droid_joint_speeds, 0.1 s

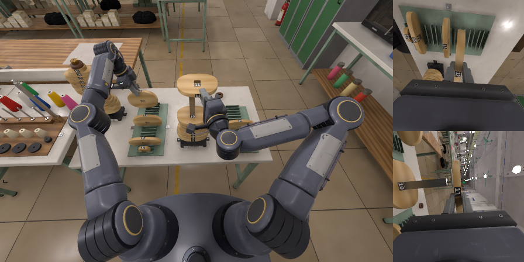R joints 31 59 84 139 23 -86 8, 466 -39 402, 96 26 -4, 4 0 100, 17. L joints 19 74 80 22 100 -102 -89, 675 287 235, 0 -25 -97, 100 0 0, 17. Torso joints 535. Base. Camera 46 -2 789, 56 -2 -83, -3 -100 0

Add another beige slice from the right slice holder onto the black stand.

[-0.22, 0.11, -0.19, -0.01, -0.18, -0.15, 0.06, 1.00, 0.00, 0.00, 0.00, 0.00, 0.00, 0.00, 0.00, 1.00, 0.001, 0.000, 0.000, 0.00]
